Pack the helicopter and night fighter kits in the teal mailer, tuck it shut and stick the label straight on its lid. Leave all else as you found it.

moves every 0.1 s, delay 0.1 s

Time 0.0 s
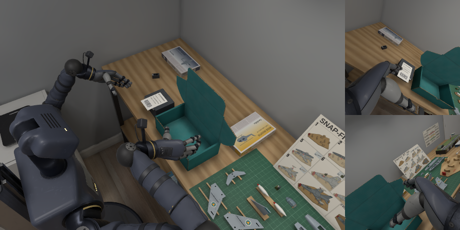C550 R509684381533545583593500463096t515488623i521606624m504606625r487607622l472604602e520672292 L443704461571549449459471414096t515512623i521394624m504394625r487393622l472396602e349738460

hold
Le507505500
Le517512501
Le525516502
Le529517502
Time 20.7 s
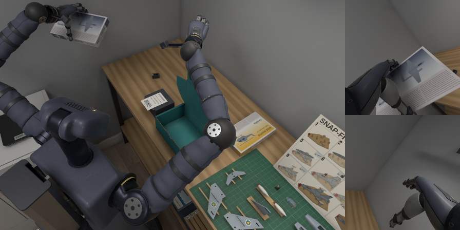C550 R522652481515573567516432571096t515488623i521606624m504606625r487607622l472604602e535653359 L395653504514593535465538414096t516526615i520381615m504382617r487382615l472388597e325657428

Lr501508503 B466500500
B482500500
hold
L503502504499500500500
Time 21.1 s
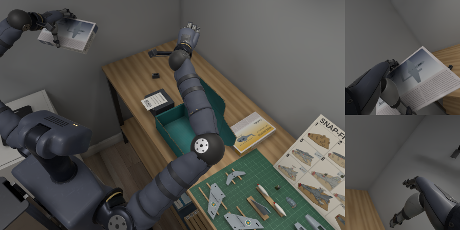C550 R514652471515573567515432571096t515488623i521606624m504606625r487607622l472604602e526653347 L388653494514592536465538415096t515526615i521381615m504381617r487382615l472388597e316658416

hold
hold
hold
hold
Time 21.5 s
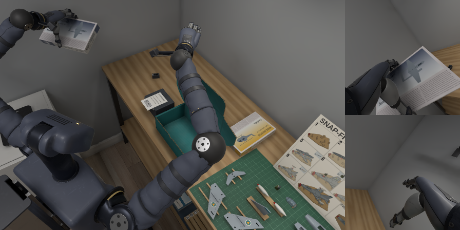C550 R515652472515573566516432572096t515488623i521606624m504606625r487607622l472604602e526653347 L388653495514593535465537414096t516526615i521381615m504381617r487382615l472388597e316658416

hold
hold
hold
L499500498
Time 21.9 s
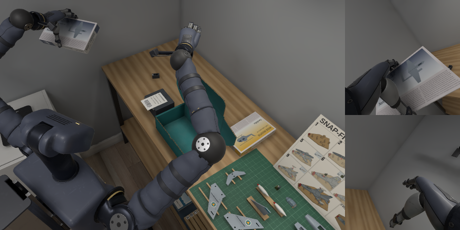C550 R515653472515573566516432572096t515488623i521606624m504606625r487607622l472604602e526653347 L389653495514593535465537414096t516526615i521381615m504381617r487382615l472388597e316658416

L498503497502503499500t496487505i501511505m500508502
L497508495504507498500
L499516489508512496500
L505523482511516494500
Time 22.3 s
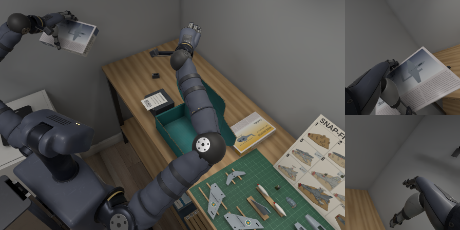C550 R515653472514573566516432572096t515488623i521606624m504606625r487607622l472604602e526653347 L388656493519591538460542419096t515526615i521381615m504381617r488382615l472388597e313663417

L518525478510517493500
L530523477508516494500e521578545
L537523476506514496500
L541524475504511497500
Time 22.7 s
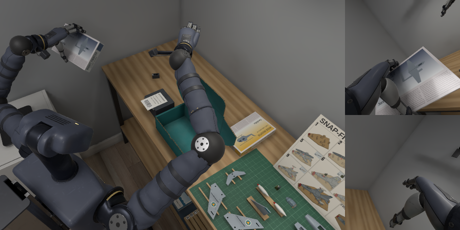C550 R515652472515573566516432572096t515488623i521606624m504606625r487607622l472604602e526653347 L398666484538582544447558438096t515526615i521381615m504381617r488382615l472388597e313697433

L543523475502510498500e509512508
L543523475500510500500e506499506
L543523475498509501500e518504516
L545523476497508502500e533513527
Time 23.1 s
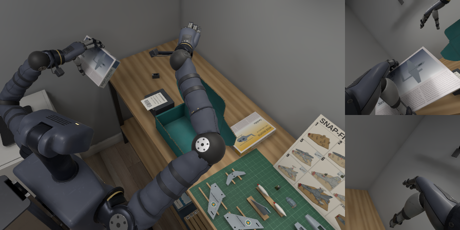C550 R515652472515573567516432572096t515488623i521606624m504606625r487607622l472604602e526653347 L417676473545580540439560448096t515526615i521381615m504381617r488382615l472388597e319706439

L547522477497507503500e545516532
L546522476497506504500
L545522475497506504500
L545521476497505505500
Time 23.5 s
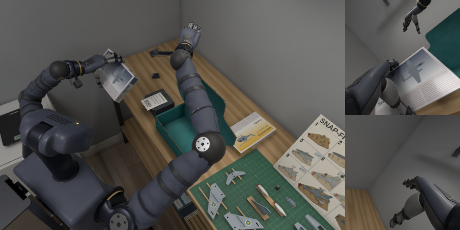C550 R515653472515573566516432572096t515488623i521606624m504606625r487607622l472604602e526652347 L437687462544584531431554452096t515526615i521381615m504381617r488382615l472388597e338712452

L546521476497504505500
L547521476497503505500
L546520476497502504500t498487505i499511504r500507503
L546519476497502504500
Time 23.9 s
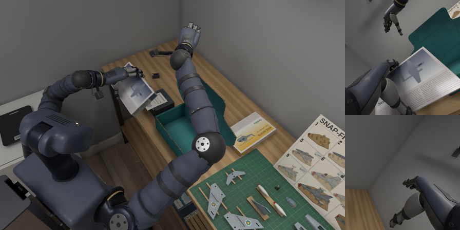C550 R515653472515573566516432572096t515488623i521606624m504606625r487607622l472604602e526652347 L458696452539589525425546453096t515526615i521381615m504381617r488382615l472388597e362715460

L547519476498501503500
L547518476499499502500
L548516475499498502500
L548514475
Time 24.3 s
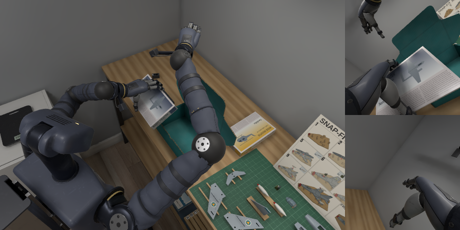C550 R515653472515573566516432572096t515488623i521606624m504606625r487607622l472604602e526652347 L478705441535591522423541452096t516526615i521381615m504382617r487382615l472388597e386716460

L548512474499499501500
L548511474e547496484
L547509474499500501500e544494482
L545508475e541495480
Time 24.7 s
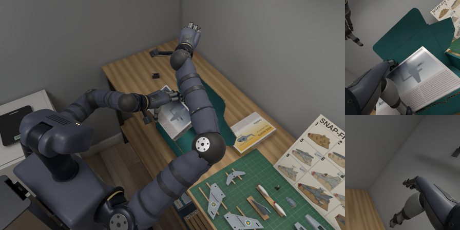C550 R515653472515573566516432572096t515488623i521606624m504606625r487607622l472604602e526653347 L500710430533592521422539450096t516526615i521381615m504382617r487382615l472388597e409716455

L537506480500501500500
L525503486499501500500
L513501493
Lt496488505i501511505m500509503r501507502
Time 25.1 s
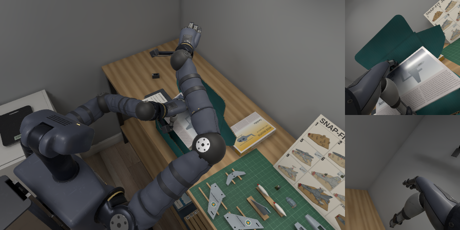C550 R515652472515573566516432572096t515488623i521606624m504606625r487607622l472604602e526653347 L514713422532593520421537451096t516526615i521381615m504381617r487382615l472388597e423714447

hold
hold
Lr501505502
hold
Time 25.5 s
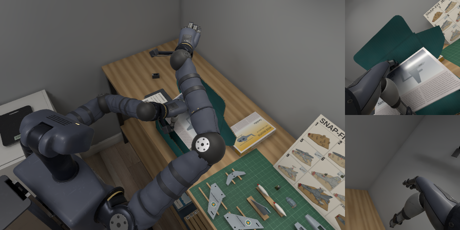C550 R515653472515573566516432572096t515488623i521606624m504606625r487607622l472604602e526653347 L514713421532593520422538451096t514526615i521382616m504382618r488382615l472388597e424714446

hold
L499499500
hold
Lt499488505i499511504
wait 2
L501506501501500500500
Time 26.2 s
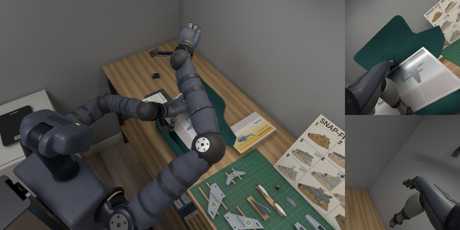C550 R515653472515573566516432572096t515488623i521606624m504606625r487607622l472604602e526653347 L514713422532593520422538451096t515526615i521382616m504382618r488382615l472388597e424714447

L503514503502500499500
L505521503502500498500
L504526503501499498500
L503528502
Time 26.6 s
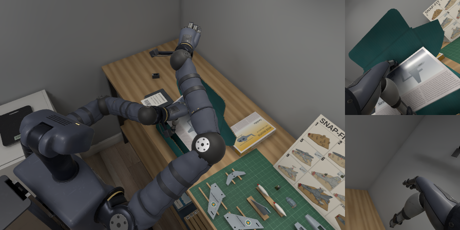C550 R515653472515573566516432572096t515488623i521606624m504606625r487607622l472604602e526653347 L516720423534592522422540451096t515527615i521382615m504382618r488382615l472388597e423718447

L501528500499500501500
L500528500499500502500e494511500
L500527500498500503500
L500523501498500503500
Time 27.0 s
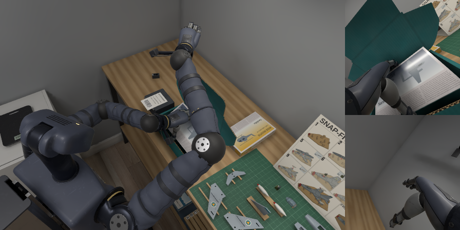C550 R515652472515573566516432572096t515488623i521606624m504606625r487607622l472604602e526653347 L516732423532592521422538451096t515527615i521382615m504382618r488382615l472388597e420724446

L500519500498500503500
L500515500497500504500
L500512500496500506500
L500510500497500506500
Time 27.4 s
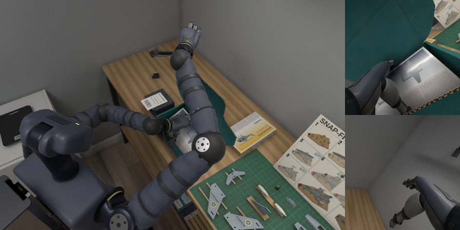C550 R515653472515573566516432572096t515488623i521606624m504606625r487607622l472604602e526653347 L516741423526595517420531449096t515527615i521382615m504382618r488382615l472388597e419728445

L501509500497500505500
L501507500497500504500
L500504500498500503500
hold
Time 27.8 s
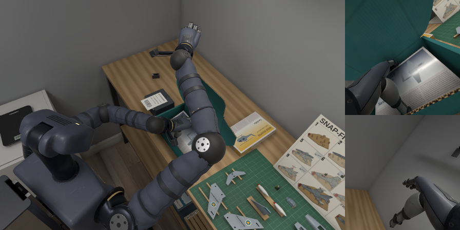C550 R515653472515573566516432572096t515488623i521606624m504606625r487607622l472604602e526653347 L516744423519597513418523448096t515526615i521382615m504382618r488382615l472388597e420728444

hold
Lm501508502r500506502
hold
Lt497491504i500508504m500506502r500504502
Lt499497501i500503501m500502500r500501501l500499500
Lt500501499i500499499m500499499r500499500
Lt498502498i500498498m500498498r500498498l500498498
Lt499504497i500498498m500498498r500498498l500497498
Lt500502499i500499499
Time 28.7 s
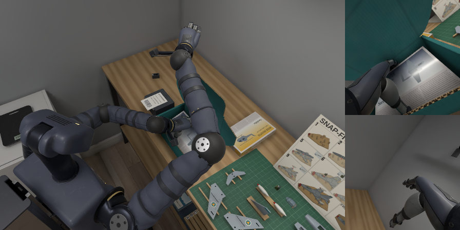C550 R515653472515573566516432572096t515488623i521606624m504606625r487607622l472604602e526653347 L516745423518598512418522448096t516528614i521379614m504379616r487379614l472387596e421728444

Lt501502499
L499496500501500499500t501502499i500501501
L499492500503500497500t501503498i500502502
L499485499505501493500
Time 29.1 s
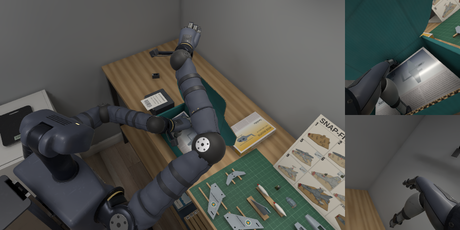C550 R515653472515573566516432572096t515488623i521606624m504606625r487607622l472604602e526653347 L516744423519597513418523448096t515529614i521378613m504379615r487378613l472385594e421728444

L499477499506501490500e495494506
L499466500505500490500i500501500e499486506
L498457501505500492500i500500499m500499500r500498498l500498498
L491456506505499493500t500499500i500499499l499493493
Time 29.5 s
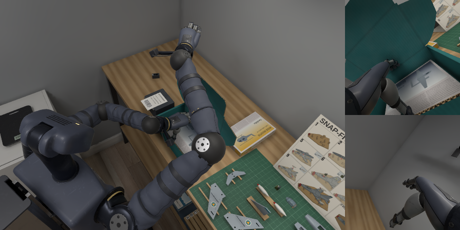C550 R515652472515573566516432572096t515488623i521606624m504606625r487607622l472604602e526653347 L516734423531593520421537451096t516531612i521380614m504378615r487378613l472385594e419725446

L480460513505498493500i500498499l499494494
L468468522505497492500i500498499l499497497
L460475528505497492500e461496520
L457481530505497493500i500499500l500501501e454498520
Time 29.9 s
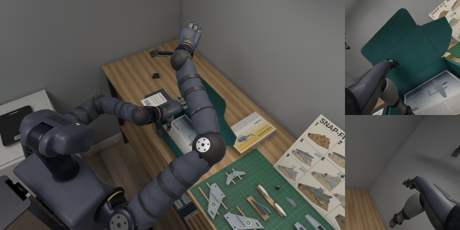C550 R515653472514573567516432572096t515488623i521606624m504606625r487607622l472604602e526653347 L508716429541587528428550452096t516530612i521378613m504377615r487376611l471379588e414720451

L456485531506496493500e451500517
L456489532505496494500e448502513
L456490533504496496500e445501510
L456493533502496497500e443499506
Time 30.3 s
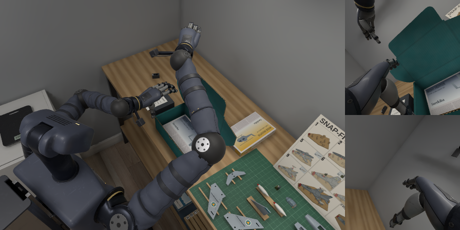C550 R515653472515573566516432572096t515488623i521606624m504606625r487607622l472604602e526653347 L489709443549579538437561453096t516530612i521377613m504377615r487376611l471380589e392720459

L456495533502496498500
L456497534501496499500
L456497534501496499500
L456497534501496499500e435490488
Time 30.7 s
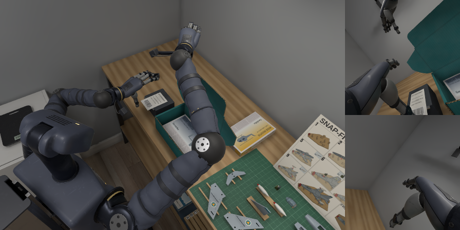C550 R515653472515573567516432572096t515488623i521606624m504606625r487607622l472604602e526653347 L470706458549576543442565451096t516530612i521377613m504377615r487376611l471380589e366719459

L456497534501496498500e437486482
L457497533501496498500e441485477
L461498531501497499500
L471499523501498499500
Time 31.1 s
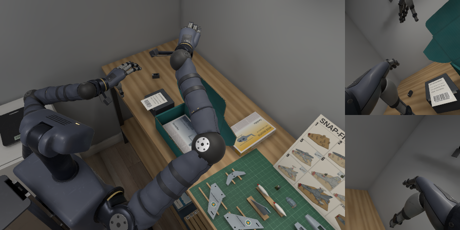C550 R515652472515573567516432572096t515488623i521606624m504606625r487607622l472604602e526652347 L450705473548574547446567449096t516530612i521377613m504377615r487376611l471380589e339714452

L482500514500498499500
L492499507
hold
L500500501
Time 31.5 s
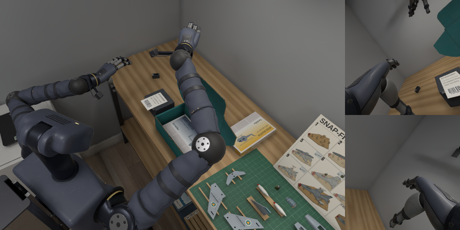C550 R515653472515573566516432572096t515488623i521606624m504606625r487607622l472604602e526652347 L441704480548573549448568448096t516530612i521377613m504377615r487376611l471380589e328709445

hold
hold
R500497500 L500497499
R500492500e500494500 L500492499e500492500
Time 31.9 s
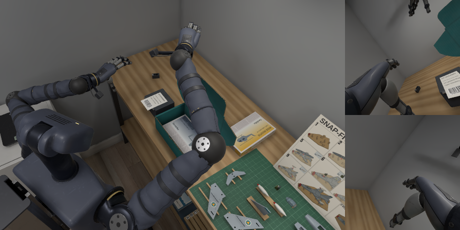C550 R515652472515573566516432572096t515488623i521606624m504606625r487607622l472604602e526652347 L441704481548573549448568448096t516530612i521377613m504377615r487376611l471380589e328709445

R500486499e500487500 L500486500e500484500
R500481499e500482500 L500481500e500481500
R500477499e499479500 L500477499e501480501
R499476500e499478501 L500476500e501479501
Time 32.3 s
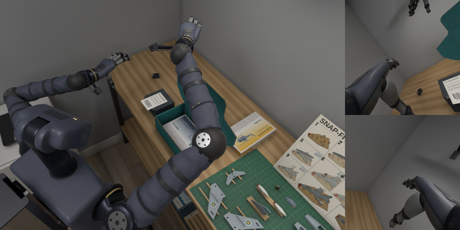C550 R515645472515573567516432572096t515488623i521606624m504606625r487607622l472604602e526647347 L441697481548573549448568448096t516530612i521377613m504377615r487376611l471380589e328704446

R500477500e499479501 L500477500e501479500
R500479500e500480500 L500479500e500480500
R500480500e500480500 L500479499e500480500
R500480500e500479500 L500479499e500480500
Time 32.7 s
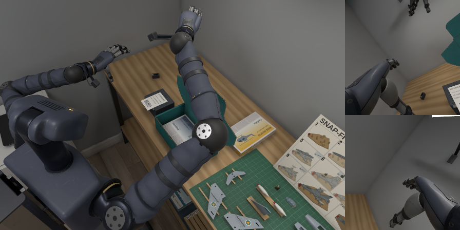C550 R515635472515573566516432572096t515488623i521606624m504606625r487607622l472604602e525638347 L441687481548573549448568448096t516530612i521377613m504377615r487376611l471380589e328695446

R500479500e500479500 L500479500e500479500
R500478500e500479500 L500479500e500479500
R500480500e500480500 L500481500e500479500
R500481500e500480500 L500481500e500480500
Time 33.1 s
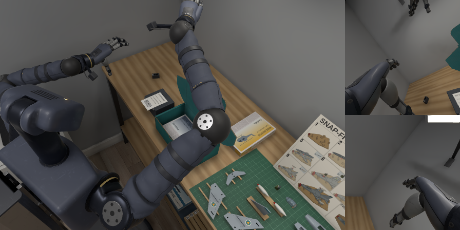C550 R515626472515573566516432572096t515488623i521606624m504606625r487607622l472604602e525629347 L441678481548573549448568448096t516530612i521377613m504377615r487376611l471380589e328685446

R500480500e500480500 L500479500e500480500
R500479500e500480500 L500479500e500480500
R500480499e500480500 L500480499e500480500
R500482499e501481499 L500481499e500480500
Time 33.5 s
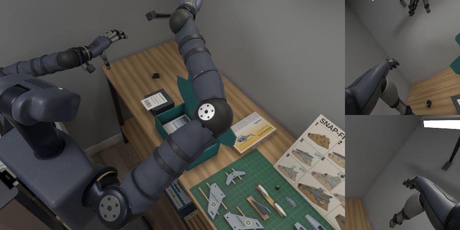C550 R515617472515573566516432572096t515488623i521606624m504606625r487607622l472604602e525620347 L441669481548573549448568448096t516530612i521377613m504377615r487376611l471380589e328677446

R500480500e500480500 L500480500e500480500
R500480500e500480500 L500480500e500480500
R500480500e500480500 L500480500e500480500
R500483500e501481500 L500483500e499480499
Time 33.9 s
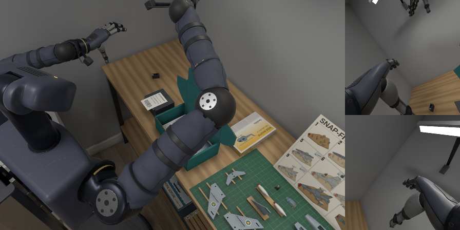C550 R515608472515573566516432572096t515488623i521606624m504606625r487607622l472604602e525611347 L441660481548573549448568448096t516530612i521377613m504377615r487376611l471380589e328668446

R500487500e502482499 L500487500e498481498
R501493499e502489499 L500493500e499489499
hold
hold
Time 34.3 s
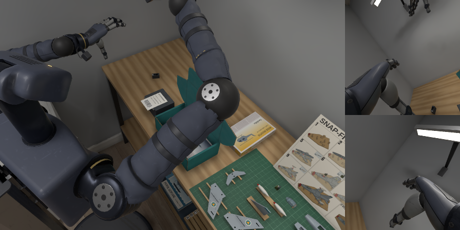C550 R515604472515573566516432572096t515488623i521606624m504606625r487607622l472604602e526604347 L441656480548573549448568448096t516530612i521377613m504377615r487376611l471380589e328660445

hold
R499498500
L500499499
hold
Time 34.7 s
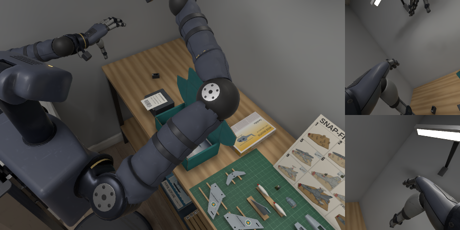C550 R515604472515573566516432572096t515488623i521606624m504606625r487607622l472604602e526604347 L441656481548573549448568448096t516530612i521377613m504377615r487376611l471380589e328661445

R499502500500499502500
R497505501500498506500
R494508501500498511500
R491511501500497515500
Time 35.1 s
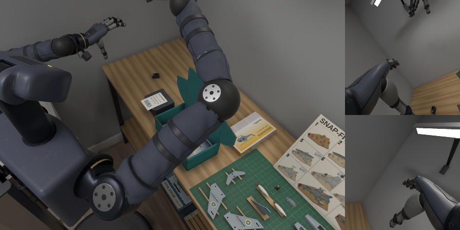C550 R514605472509574567519433572096t515488623i521606624m504606625r487607622l472604602e527605347 L441656481548573549448568448096t516530612i521377613m504377615r487376611l471380589e328661446

R489513500500495520500
R487514500500494525500
R485514499499494529500
R485513497499494533500
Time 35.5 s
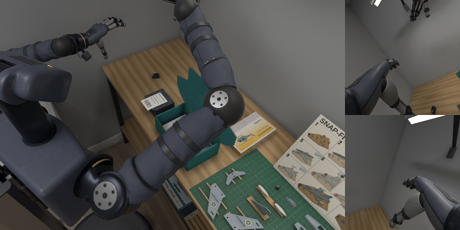C550 R507611472479572566534442574096t515488623i521606624m504606625r487607622l472604602e530610348 L441656480548573549448568448096t516530612i521377613m504377615r487376611l471380589e328661446

R485510495499493538500
R487507493499493542500
R491503491498494546500
R498499489498494549500
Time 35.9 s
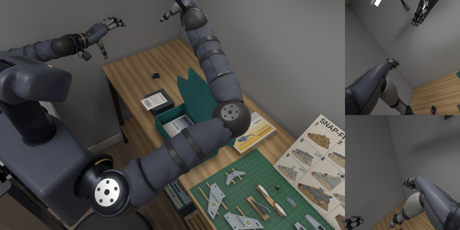C550 R499614470436547561554471579096t515488623i521606624m504606625r487607622l472604602e536622347 L441656481548573549448568448096t516530612i521377613m504377615r487376611l471380589e328661446

R504496487497494552500
R514493485497495555500
R524492483497495557500
R535493481496495558500
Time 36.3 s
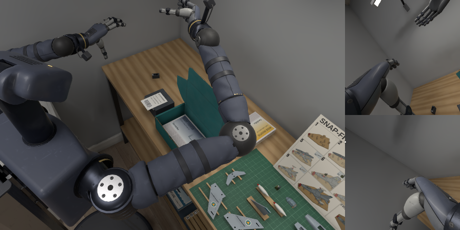C550 R502609464417486554551520584096t515488623i521606624m504606625r487607622l472604602e543637344 L441656481548573549448568448096t516530612i521377613m504377615r487376611l471380589e328661446

R545496480496495560500
R554501478496496562500
R562508475496496562500
R568515472497497562500
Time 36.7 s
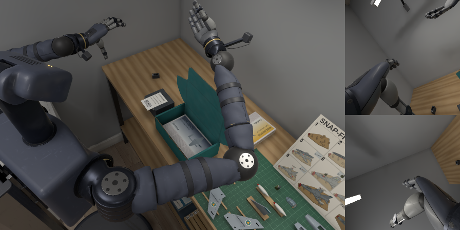C550 R525606455457427553508555583096t515488623i521606624m504606625r487607622l472604602e546655336 L441656481548573549448568448096t516530612i521377613m504377615r487376611l471380589e328661445

R570524470498497563500
R569532468499497562500
R566540466500497561500
R561546463501498560500
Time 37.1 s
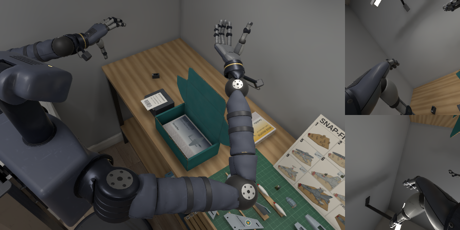C550 R559618441532423555455539580096t515488623i521606624m504606625r487607622l472604602e547670322 L441656481548573549448568448096t516530612i521377613m504377615r487376611l471380589e328661445

R554549462502498559500e493523464
R545551461502499557500e492519465
R535552461503499554500e491516465
R525549462503499552500e490512465
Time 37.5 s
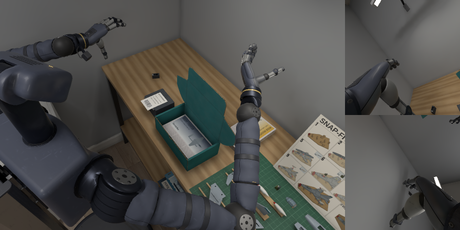C550 R583642424579475556440487579096t515488623i521606624m504606625r487607622l472604602e544680306 L441656480548573549448568448096t516530612i521377613m504377615r487376611l471380589e328661446

R518546463503500550500e490507467
R512540465503501546500e491502469
R510533466502503540500e492499472
R510525467501504534500e494495475
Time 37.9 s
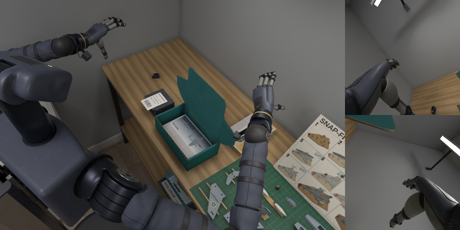C550 R591664408577531556465446577096t515488623i521606624m504606625r487607622l472604602e540682291 L441656480548573549448568448096t516530612i521377613m504377615r487376611l471380589e328661446

R508519470500503529500e495492478
R505515473499502526500e495492481
R501511476500502524500e495491482
R498508479500502523500e497490486
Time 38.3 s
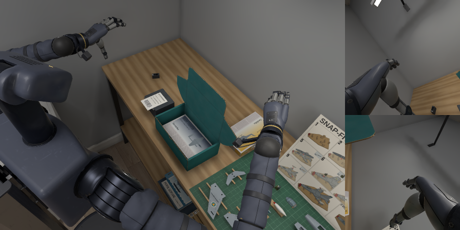C550 R593673395558561553495437578096t515488623i521606624m504606625r487607622l472604602e538679280 L441656480548573549448568448096t516530612i521377613m504377615r487376611l471380589e328661446

R495505482500501521500e497490487
R494502485500500518500e497490488
R492500488500499516500
R492499490500499514500
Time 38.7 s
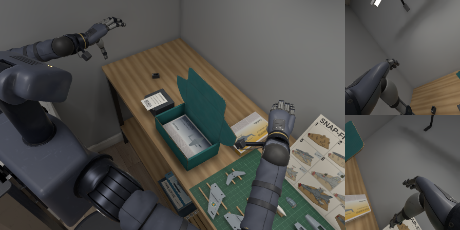C550 R590676387538576553514438578096t515488623i521606624m504606625r487607622l472604602e536675274 L441656480548573549448568448096t516530612i521377613m504377615r487376611l471380589e328661446

R493499492500499512500
R493498494500499510500
R494498496500499508500e499494495
R495499497500499506500e500493496
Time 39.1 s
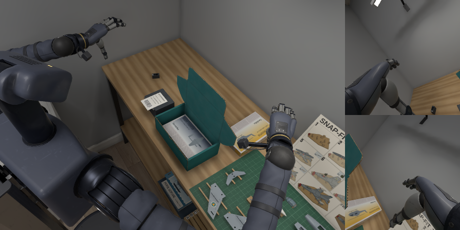C550 R586675384523581554524441578096t515488623i521606624m504606625r487607622l472604602e536672271 L441656480548573549448568448096t516530612i521377613m504377615r487376611l471380589e328661445

R497499498500500504500
R498499499500500502500
hold
R500500500
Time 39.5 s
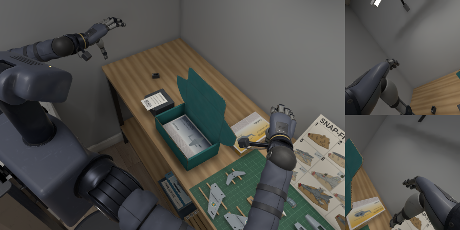C550 R585675383519582554526443578096t515488623i521606624m504606625r487607622l472604602e536670270 L441656480548573549448568448096t516530612i521377613m504377615r487376611l471380589e328661446

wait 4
R499500500
hold
hold
hold
B506500501
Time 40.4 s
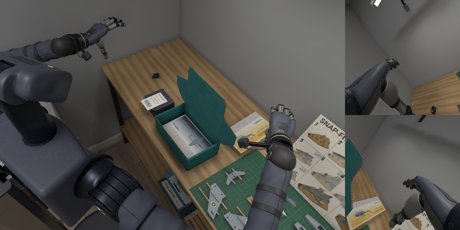C550 R584675383519582554526443578096t515488623i521606624m504606625r487607622l472604602e535670270 L441656480548573549448568448096t516530612i521377613m504377615r487376611l471380589e328661446

B519500503
B534500505
B545500506
B551500507
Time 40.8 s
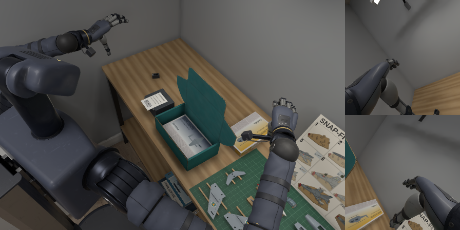C550 R589674393518582555525442578096t515488623i521606624m504606625r487607622l472604602e541670277 L445655488547573550449569448096t516530612i521377613m504377615r487376611l471380589e331661451

B551500508
B545500507
B533500505
B518500503
